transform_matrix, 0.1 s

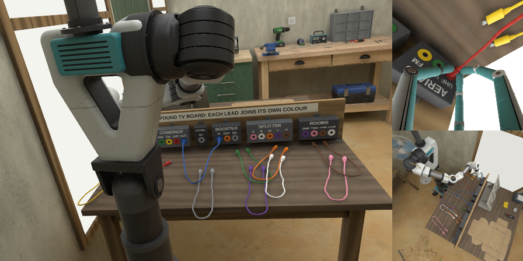R 544 347 66, 42 13 -90, -37 93 -4, 10, tips 0 -15 198, 8 8 198, -4 7 197. Base. Camera -497 -338 616, 87 29 -40, 27 -96 -11
matrix: -0.829 -0.371 0.418 0.544 -0.351 0.928 0.127 0.347 -0.435 -0.041 -0.900 0.066; gripper: 0.010; thumb: 0.000 -0.015 0.198; index: 0.008 0.008 0.198; middle: -0.004 0.007 0.197
base: 0.000 0.000 0.000

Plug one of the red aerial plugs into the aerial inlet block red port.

matrix: -0.830 -0.371 0.418 0.540 -0.350 0.928 0.127 0.346 -0.435 -0.041 -0.900 0.069; gripper: 0.013; thumb: 0.000 -0.017 0.198; index: 0.010 0.009 0.198; middle: -0.005 0.008 0.197
